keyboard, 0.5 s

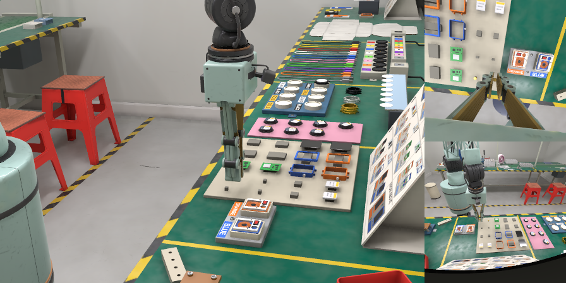R 27 503 1102, 0 100 0, -29 0 -96, 10. Camera 1371, -1 37 93, 100 4 0

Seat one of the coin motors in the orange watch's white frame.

> d46 s77 x2
